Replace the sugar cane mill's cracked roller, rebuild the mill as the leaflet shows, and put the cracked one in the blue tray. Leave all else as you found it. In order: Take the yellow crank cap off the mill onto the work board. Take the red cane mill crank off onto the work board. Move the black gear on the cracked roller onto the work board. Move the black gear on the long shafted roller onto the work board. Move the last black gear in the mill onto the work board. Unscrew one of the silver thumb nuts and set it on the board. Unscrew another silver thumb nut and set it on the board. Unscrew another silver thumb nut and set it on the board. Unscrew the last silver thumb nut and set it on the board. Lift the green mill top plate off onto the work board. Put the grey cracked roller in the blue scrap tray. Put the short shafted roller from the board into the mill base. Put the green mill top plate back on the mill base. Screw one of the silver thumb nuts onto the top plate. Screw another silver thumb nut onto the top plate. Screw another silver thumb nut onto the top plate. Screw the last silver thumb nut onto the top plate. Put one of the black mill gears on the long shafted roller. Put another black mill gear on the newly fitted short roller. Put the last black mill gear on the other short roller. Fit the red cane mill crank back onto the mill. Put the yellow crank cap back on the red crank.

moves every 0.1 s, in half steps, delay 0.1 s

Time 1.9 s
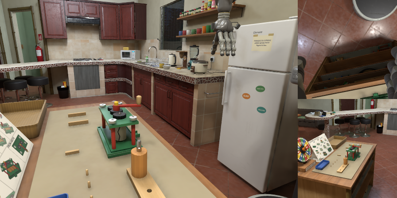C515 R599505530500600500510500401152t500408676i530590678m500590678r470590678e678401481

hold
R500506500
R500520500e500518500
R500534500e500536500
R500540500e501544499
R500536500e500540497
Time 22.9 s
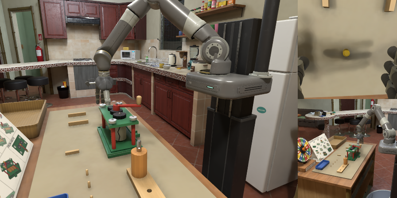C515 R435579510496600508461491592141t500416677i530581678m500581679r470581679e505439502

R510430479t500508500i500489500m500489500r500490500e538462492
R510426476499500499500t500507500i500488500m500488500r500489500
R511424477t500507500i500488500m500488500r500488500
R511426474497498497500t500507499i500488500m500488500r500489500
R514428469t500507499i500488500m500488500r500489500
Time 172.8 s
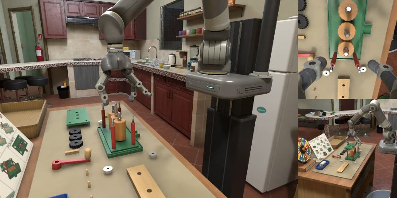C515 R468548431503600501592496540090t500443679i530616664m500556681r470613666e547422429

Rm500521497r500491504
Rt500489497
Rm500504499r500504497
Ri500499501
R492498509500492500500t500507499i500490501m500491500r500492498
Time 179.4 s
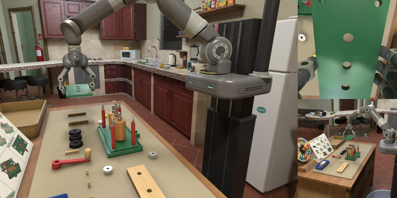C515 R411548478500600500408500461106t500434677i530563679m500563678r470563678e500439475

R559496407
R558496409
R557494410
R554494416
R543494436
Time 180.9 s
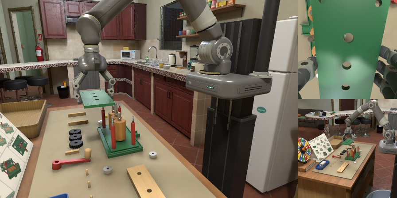C515 R443549444500600500408500460106t500434677i530563679m500563678r470563678e520423461

R593500496501500499500
R571508496
R544520498
R520532500
R506538500
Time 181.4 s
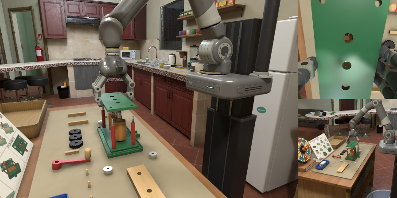C515 R462553443500600500408500460106t500434677i530563679m500563678r470563678e532416462

R501532499
R500520500
R501514501
R501510501
R500506500
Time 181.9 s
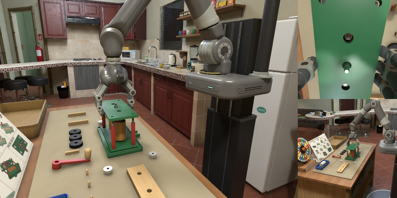C515 R463561443501600500408501460106t500434677i530563679m500563678r470563678e527419461

hold
hold
hold
hold
R500508500
R500522500
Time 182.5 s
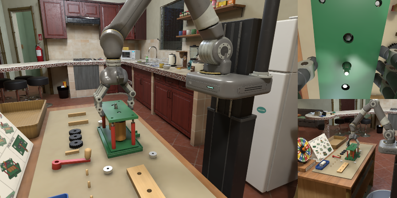C515 R462562443500600500408501460106t500434677i530563679m500563678r470563678e527419460

R500524500
R500520500t500520500i500491500m500488500r500488500
R503510500t500507500i500497500m500496500r500496500
Rt500499500i500501500m500501500r500501500
Rt500498500i500503500m500503500r500503500
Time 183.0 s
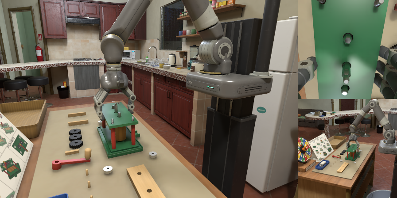C515 R462566443500600500408500460107t500433676i530563678m500563678r470563678e524421459

Rt500497500i500504500m500504500r500504500
Rt500497500i500505500m500504500r500505500
Rt500493500i500508500m500508500r500508500
R500500500
Rt500496500
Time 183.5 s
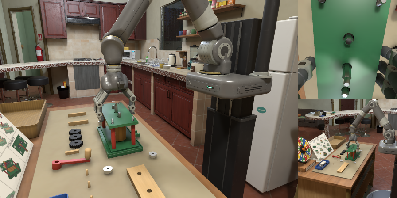C515 R463567443500600500408500460117t500428676i530569678m500568678r470569678e523422459

hold
hold
hold
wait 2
R500478500500488500500t500509500i500493500m500492500r500492500
R500450500500474500500t500513500i500489500m500489500r500488500
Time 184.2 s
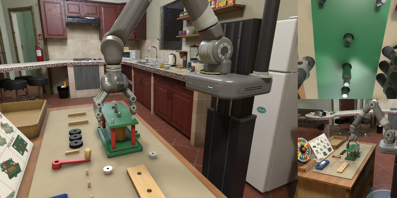C515 R463567443501600500409501459125t500425676i530573678m500573678r470573678e523422459

R500422500500460500500i500489500m500489500r500488500
R500412494500450500500i500489500m500489500r500488500
R501432459500444500500t500504500i500489500m500488500r500488500
R503464422500440500500t500504500i500489500m500488500r500488500
R503488400501442499500t500507500i500489500m500488500r500488500
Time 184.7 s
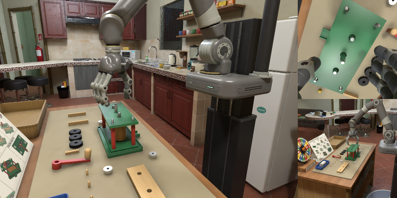C515 R463548437500600500435500424095t500437676i530556678m500555678r470554678e533415464

R503498394501444499500t500509500i500488500m500488500r500488500
R504500392500444500500t500510500i500488500m500488500r500488500
R504500392499444499500t500509500i500488500m500488500r500488500
R504504392499444499500t500510500i500488500m500488500r500488500
R503512397499442501500t500511500i500489500m500494500r500495500
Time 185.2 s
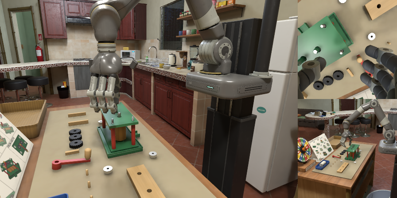C515 R464547408501600501485501401067t500448676i530539678m500538678r470537678e528419456

R503532405499446501500t500512500i500494500m500494500r500495500
R503556419499454501500t500512500i500495500m500496500r500497500
R502582446497474500500t500513500
R500596472497492500500t500503499i500496499m500497499r500497499
R500600492t500510497i500494498m500494498r500494498
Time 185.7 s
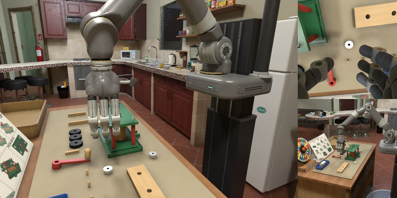C515 R464562387501600501524500403043t500464676i530530678m500530678r470530678e518430445

R500596500t500504499i500499500m500498500r500499500
R500576503t500512497i500496499m500495499r500496499
R500550503t500500501i500503501m500503501r500503501
R500524503
hold
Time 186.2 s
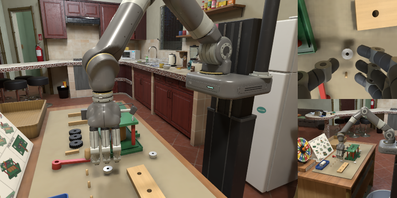C515 R464582386500600500524500403032t500471675i530527678m500527677r470527677e509441438

Rt500498501
hold
R499502501
R500518503
R500534503
R501542501
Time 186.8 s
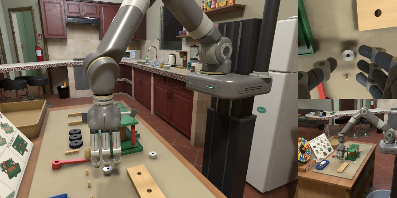C515 R464585386500600500523500403038t500468676i530529678m500529678r470529678e508442438

R500540500
R500532500t500503499i500498500m500499500r500499500
R501524501t500502500i500499500m500498500r500498500
R501512501t500503500m500499500r500499500
Rt500505499i500497500m500497500r500498500
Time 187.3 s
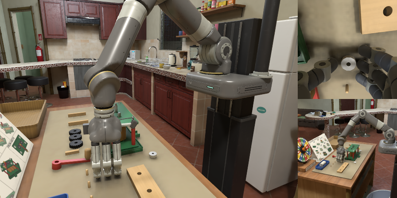C515 R464594387500600500523500403035t500470675i530528678m500528678r470528678e505448435

Rt500501500i500499500m500499500r500499500
Rt500504499i500497500m500498500r500498500
Rt500505498i500496499m500497499r500496499
hold
Rt500505499i500497499m500496499
R500500500t500503500
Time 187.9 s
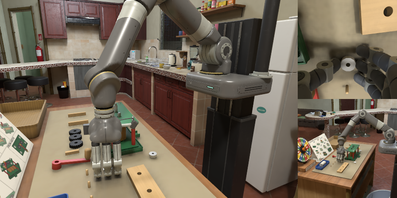C515 R464594387500600500523500403026t500476674i530524677m500525677r470524677e505448435

hold
Rt500502500i500498500m500497500r500499500
Rm500496500r500498500
hold
Rt500503499i500499500
Ri500499500m500496499r500499500
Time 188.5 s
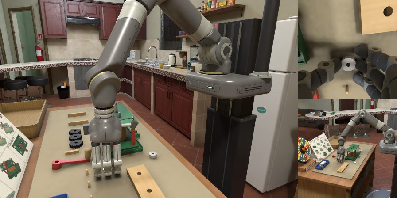C515 R464594387500600500523500403024t500477674i530521677m500525678r470522677e505448435

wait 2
R500480500m500495499
R500456500
R500428500
R500408500
R500400500r500499500
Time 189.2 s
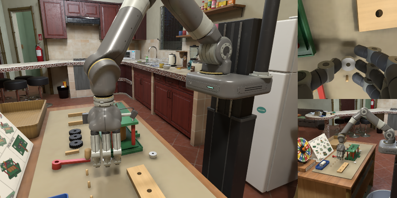C515 R464582387500600499523500403024t500477674i530520677m500525678r470522677e508443437

R500400503501500499500
R499402510
R496406524i500499500
R492432554
R489462581
